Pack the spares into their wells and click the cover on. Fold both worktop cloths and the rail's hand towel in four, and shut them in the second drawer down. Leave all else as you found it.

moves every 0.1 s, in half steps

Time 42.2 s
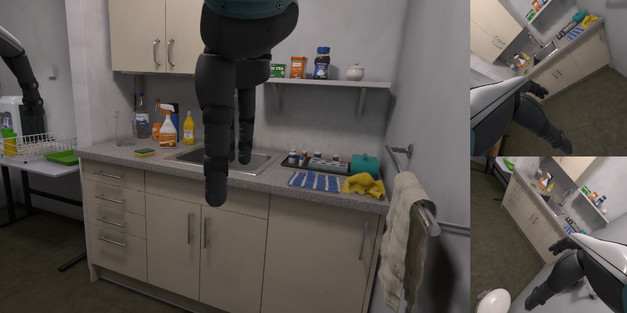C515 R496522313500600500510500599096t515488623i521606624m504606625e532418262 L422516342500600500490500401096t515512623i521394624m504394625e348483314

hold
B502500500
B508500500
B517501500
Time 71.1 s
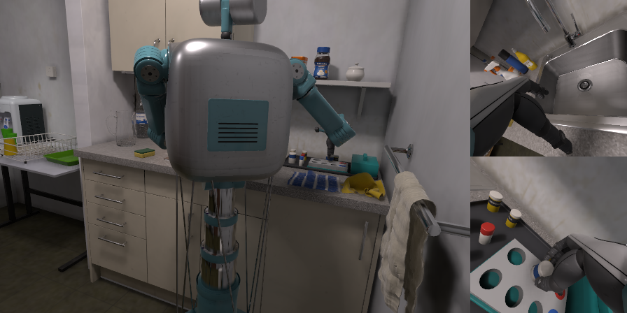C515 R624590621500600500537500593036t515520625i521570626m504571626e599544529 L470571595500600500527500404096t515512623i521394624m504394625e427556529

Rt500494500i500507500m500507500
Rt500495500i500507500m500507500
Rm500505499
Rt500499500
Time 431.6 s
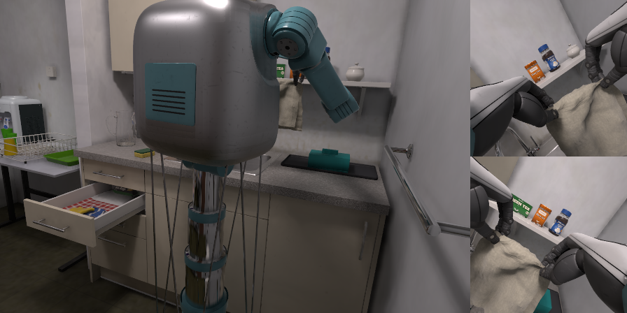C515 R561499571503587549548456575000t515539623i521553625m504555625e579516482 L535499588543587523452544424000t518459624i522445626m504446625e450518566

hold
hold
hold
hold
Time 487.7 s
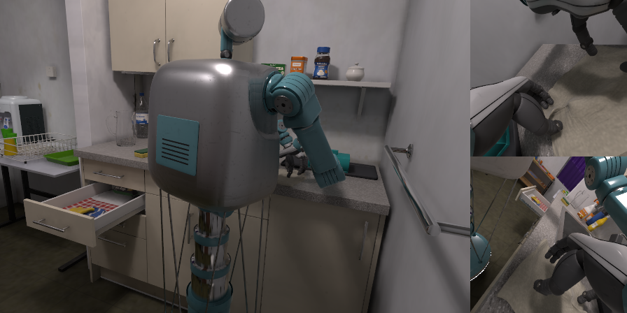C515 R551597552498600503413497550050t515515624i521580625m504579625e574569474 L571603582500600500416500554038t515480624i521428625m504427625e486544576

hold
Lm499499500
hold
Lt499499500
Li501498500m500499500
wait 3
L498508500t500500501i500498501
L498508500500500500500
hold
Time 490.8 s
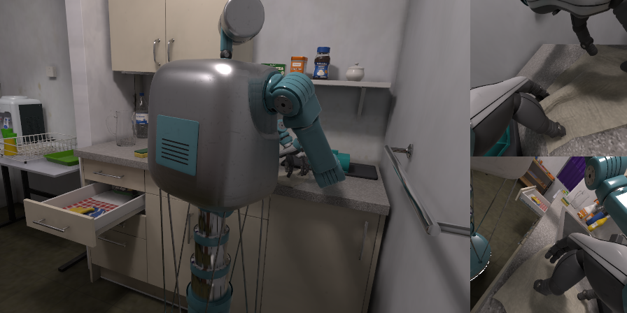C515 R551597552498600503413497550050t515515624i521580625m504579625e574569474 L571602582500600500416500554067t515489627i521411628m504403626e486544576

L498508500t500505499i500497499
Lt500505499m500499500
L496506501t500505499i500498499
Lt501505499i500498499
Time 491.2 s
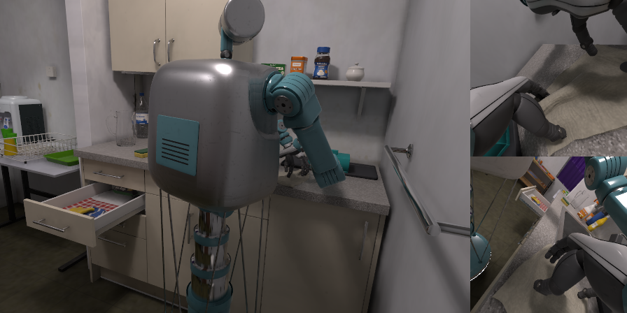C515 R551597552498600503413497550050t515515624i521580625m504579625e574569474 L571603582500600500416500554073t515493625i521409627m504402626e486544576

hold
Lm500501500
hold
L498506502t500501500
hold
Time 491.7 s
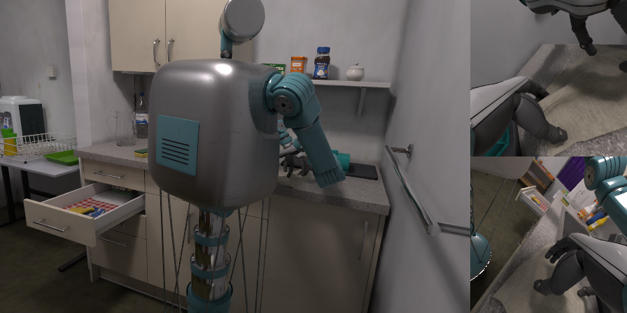C515 R551597552498600503413497550050t515515624i521580625m504579625e574569474 L571603582501600500416500554077t515497625i521407626m504402626e486544576

Lt500502500
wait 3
L500496500
L498492500
L498490498498502500500
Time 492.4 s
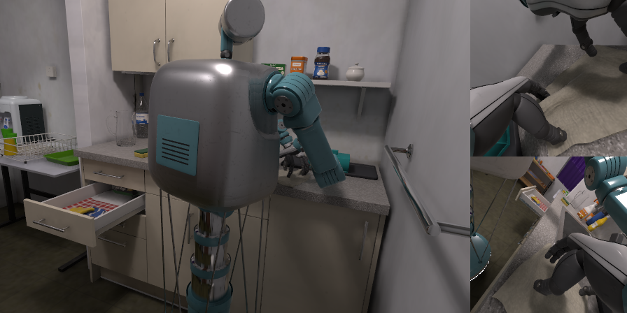C515 R551597552498600503413497550050t515515624i521580625m504579625e574569474 L571602582500600500416500554078t515498625i521407626m504402626e485544577

L499490492498504500500t500509500i500493500m500497500
L500492488500508500500
L500496486500510500500
L499498484500512500500
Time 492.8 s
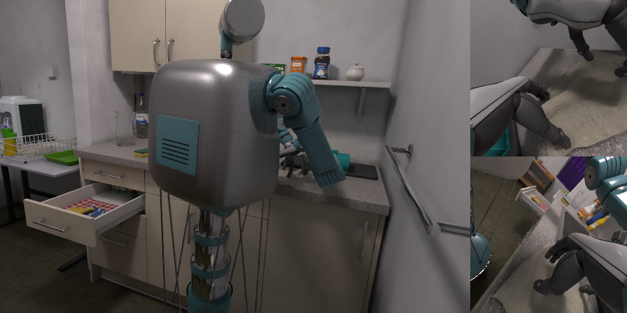C515 R551597552498600503413497550050t515515624i521580625m504579625e574569474 L571601580500600500418500558092t515507625i521400626m504400626e485544577

L498500486500510500500
L498500490500506500500
L499500496
hold
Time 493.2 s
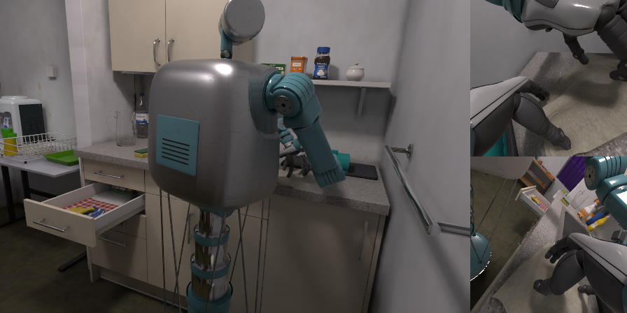C515 R551597552498600503413497550050t515515624i521580625m504579625e574569474 L570600578500600500421500562092t515507625i521400626m504400626e486544576

hold
Lt500496500i500504500m500505500
Lt500490500i500510500m500510500
Lt500490500i500510500m500511500
Lt500491499i500509499m500511499
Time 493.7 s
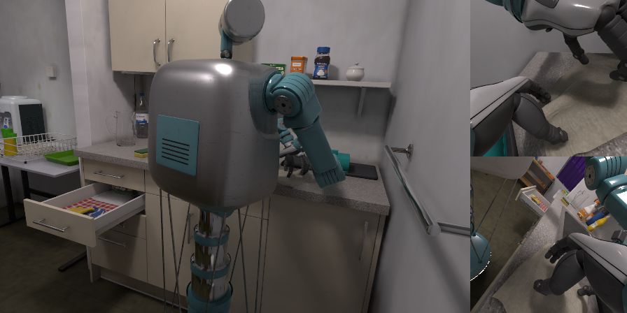C515 R551597552498600503413497550050t515515624i521580625m504579625e574569474 L570600578500600500421500562072t515497625i521411626m504410626e486544576

Lt500490500i500509500m500512500
Lt500489500i500510500m500512500
Lt500489500i500510500m500505500
Lt500497500i500504500m500505500
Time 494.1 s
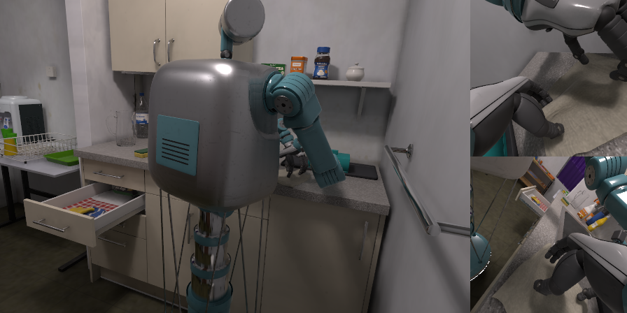C515 R551597552498600503413497550050t515515624i521580625m504579625e574569474 L570600578500600500421500562048t515485625i521423626m504422625e486544576

Lt500497500i500503500
Lt500501500m500501500
Lt500494499i500506499m500501499
Lt500498500i500501500m500501500
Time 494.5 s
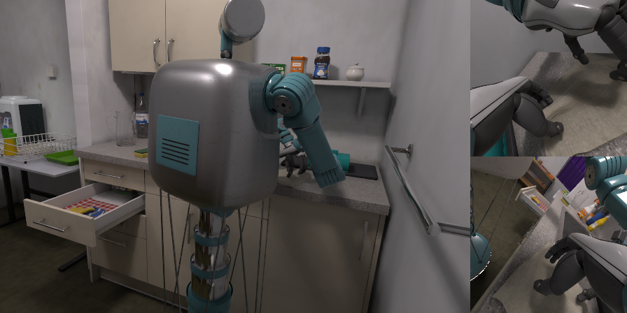C515 R551597552498600503413497550050t515515624i521580625m504579625e574569474 L570600578500600500421500562042t515482624i521427625m504424625e486544576

Lt500495500i500504500m500502500
Lt500501500i500498500m500500501
Lt500501500
Lm500499500
hold
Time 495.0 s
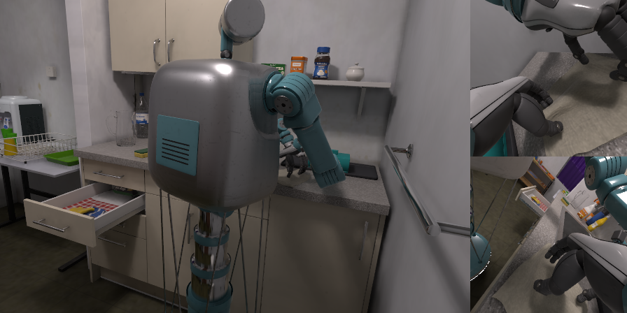C515 R551597552498600503413497550050t515515624i521580625m504579625e574569474 L570600578500600500421500562042t515482624i521425625m504424625e486544576

hold
R500500502500502500500t501504500i500496500m500496500 Lt500495500i500505500m500505500
R500502502500506500500t501506500i500497500m500499500 L502500498
R500502502498508500500t500502500i500499500m500499500 L504500497t500495500i500505500m500505500
R501502504498506498500t500503500i500498500m500499500 Lt500498500i500501500m500501500
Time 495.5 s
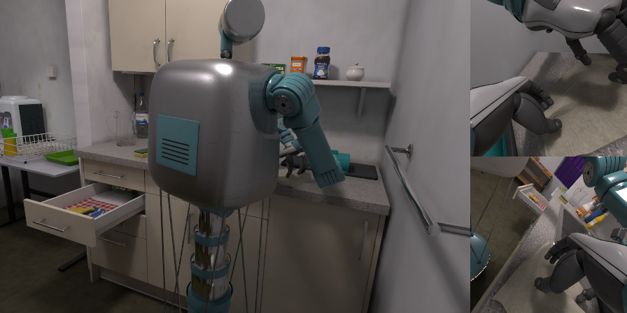C515 R551597553498600502415498553044t515519624i521577625m504578625e574569474 L571600578500600500421500562032t515477624i521430625m504430625e486544576

R501502504498506498500t501510499i500493500m500496500 L504500499t500492498i500505499m500503499
R501502504498506500500t500500501i500500501m500500501 Lt500499500i500501500m500501500
R500502502500506500500i500501500m500499500 L504502497t500493498i500505499m500503499
R500502502500506500500i500502500 L503502495t500502501i500499501m500501501
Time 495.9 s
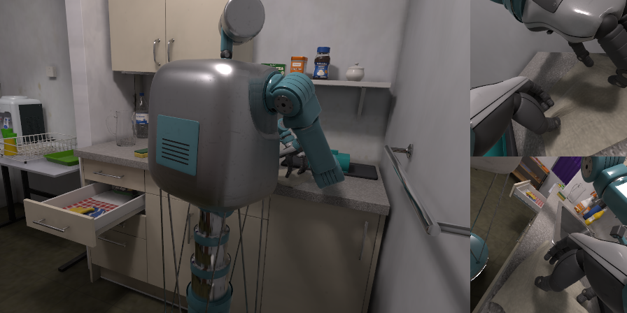C515 R551597553499600501418498557040t515520625i521575625m504576625e574570474 L572601577500600500421500562024t515472623i521434625m504432625e487543576

Rt500497500m500499500 Lt500496500i500503500m500502500
R500502502500504500500 L502504498498502498500t500503501i500498500m500499500
R502504502500504500500 L502506500m500499500
R502504500500506500500 L500506500500500500500m500499500
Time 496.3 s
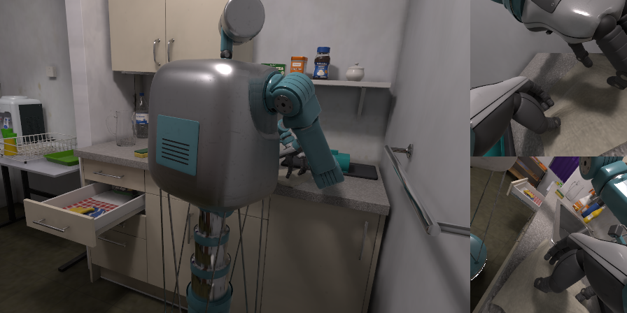C515 R552598554499600501420498559042t515518625i521575625m504575625e573570474 L572601577501600499422502562027t515474624i521432625m504432625e488544575

R502504500500506500500 L500504500
R502502502500504500500 L500504500
L500504500
R500500500500502500500
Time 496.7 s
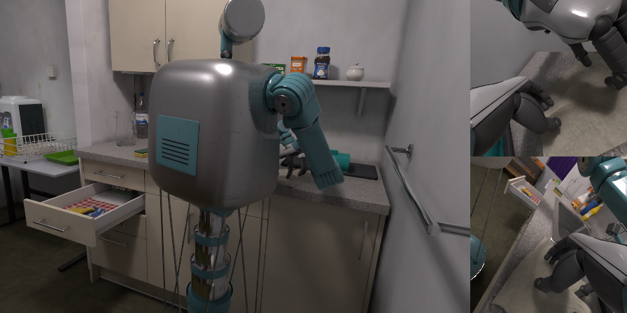C515 R552598554499600501421499562042t515518625i521575625m504575625e573570473 L572602577501600499422501562028t515474624i521432625m504432625e488544574

hold
hold
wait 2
L500502500
L500504500
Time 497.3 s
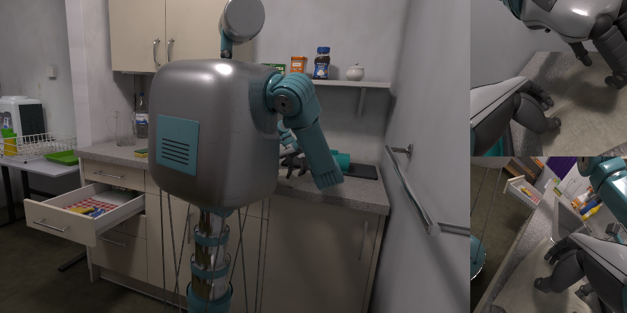C515 R552598554499600501422498562042t515518625i521575625m504575625e573571473 L572603577501600499422501562028t515474624i521432625m504432625e488544574

L500506500
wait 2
Li500499500
Lt500495500i500503500m500504500
L500504500
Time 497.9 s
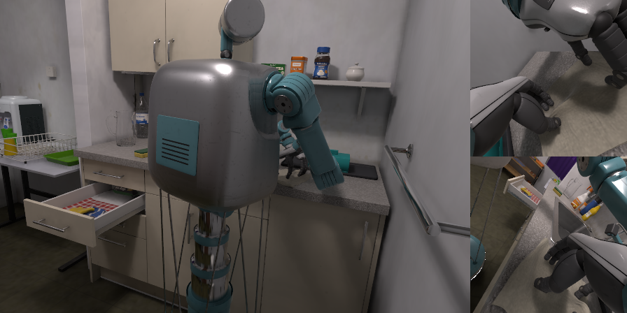C515 R552598554499600501422499562042t515518625i521575625m504575625e573571473 L572603577501600499422501562024t515473624i521433625m504434625e488544574

Lm500505500
L500506500t500496500i500503500m500505500
Lt500496500i500503500m500505500
L498506500t500496500i500503501m500505500
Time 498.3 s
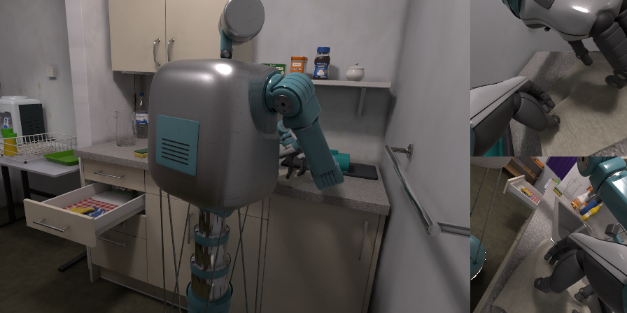C515 R552598554499600501422499562042t515518625i521575625m504575625e573570473 L572603577501600499422501562016t515469625i521437625m504439625e488544574

Lt500495500i500503501m500505500
L498506500t500495500i500505500m500505500
Lt500494500i500507500m500505500
Lt500493499i500507499m500506499
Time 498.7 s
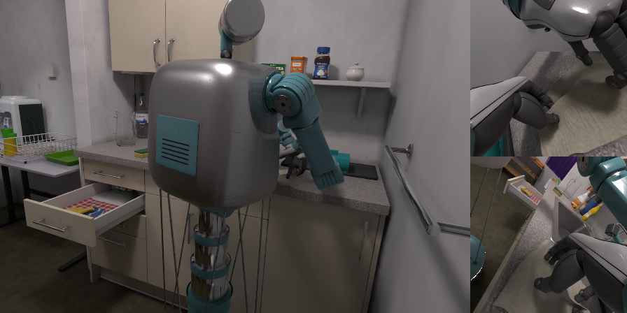C515 R552598554499600501422499562042t515518625i521575625m504575625e573571473 L572603577501600499422501562009t515466625i521442626m504443626e488544574

Lt500498499i500507499m500507499
L498506500i500506499m500501499
Li500505500
Li500505500
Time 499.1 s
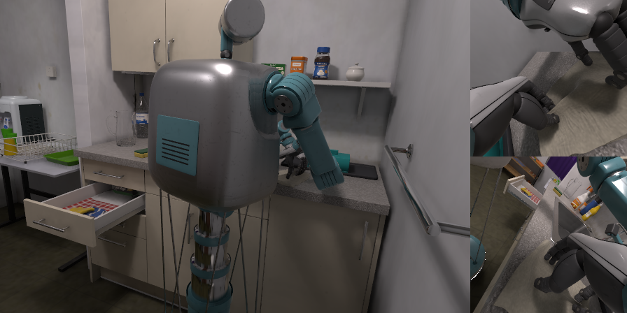C515 R552598554499600501422498562042t515518625i521575625m504575625e573571473 L572603577501600499422501562007t515467625i521447626m504444626e488544574

Li500506499
L498506500t501493498i500505498m500502499
L498508500t501485496i499509496m500505498
Lt502477492i499513494m500507497
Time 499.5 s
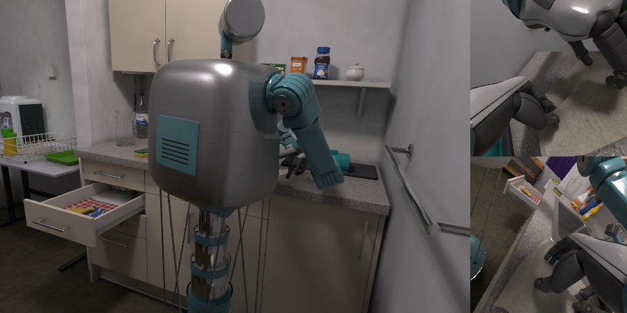C515 R552598554499600501422498562042t515518625i521575625m504575625e573571473 L572603577501600499422501562005t515468625i521450625m504445625e488544574

Lt503475491i499513494m500507497
L498506500t503475491i498513494
Lm501506498
hold
Lt503475491
hold
L498508500
hold
L498506500
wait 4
L498508500
hold
Li499514494
hold
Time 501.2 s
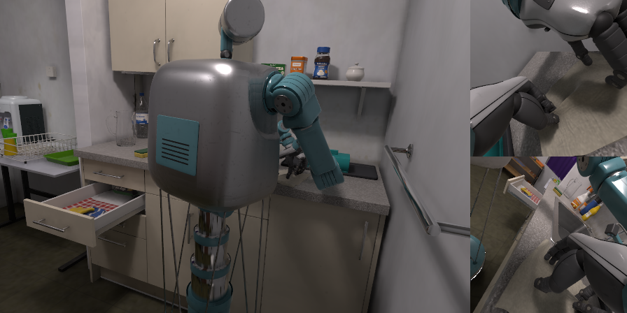C515 R552598554499600501422499562042t515518625i521575625m504575625e573571473 L572603577501600499422501562002t515467625i520451625m505449624e488544574

hold
hold
hold
R502506502
R505512503498500498500
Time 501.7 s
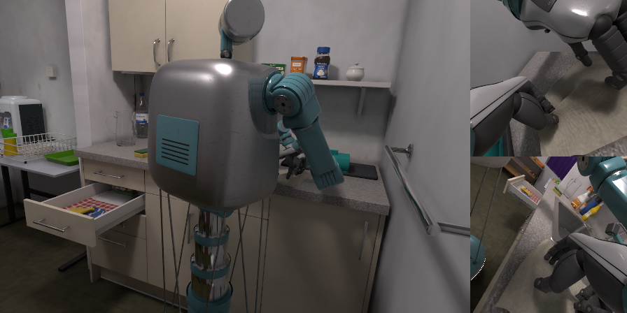C515 R552599554499600501422499562042t515518625i521575625m504575625e573571473 L572603577501600499422501562002t513467625i518451625m505449624e488544574

R505514503
R505512503
R504512501
R502512502
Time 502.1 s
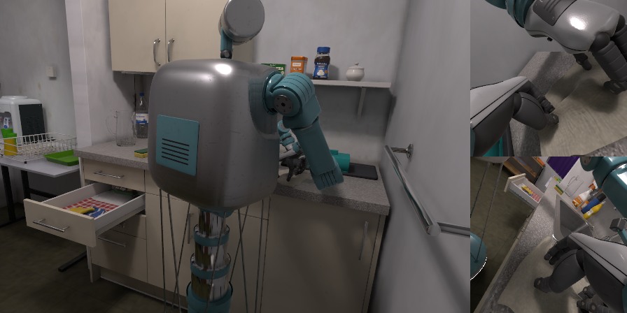C515 R553602554500600500422500562042t515518625i521575625m504575625e573571473 L572603577501600499422501562002t513467625i518451625m505449624e488544574

hold
hold
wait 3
R502502502
hold
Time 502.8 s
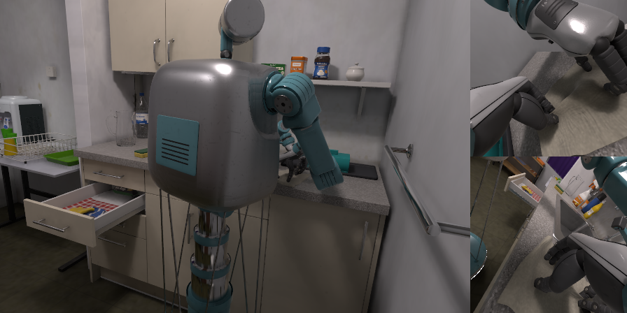C515 R553602554500600500422500562042t515518625i521575625m504575625e573571473 L572603577501600499422501562002t513467625i518451625m505449624e488544574

R502500502
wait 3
R500504500
R500506500
R500508500
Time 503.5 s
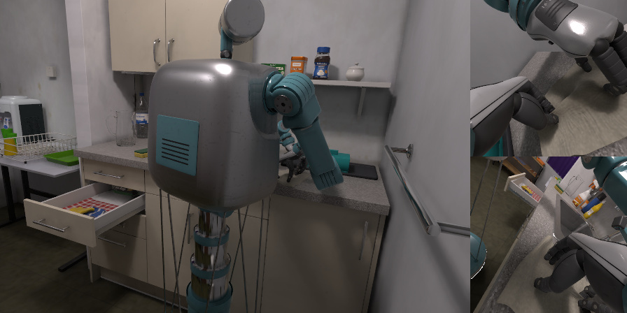C515 R553603554500600500422500562042t515518625i521575625m504575625e573571473 L572603577501600499422501562002t513467625i518451625m505449624e488544574

R502510500
Rt500501500
hold
R502508500m500501500
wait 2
R500508500498500500500
R500508500498500498500
